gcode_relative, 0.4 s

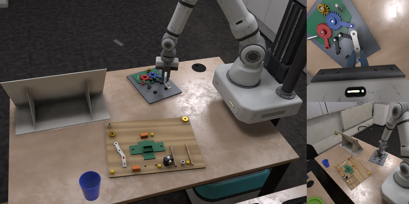R 388 -183 76, 0 1 -100, -95 32 0, 13. Base. Camera 895 994 1076, -27 -69 -67, -95 30 6

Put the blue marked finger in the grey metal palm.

G91 G1 X-5.6 Y-12.3 Z-7.2 A0.0 B-0.4 C5.4 S0.0
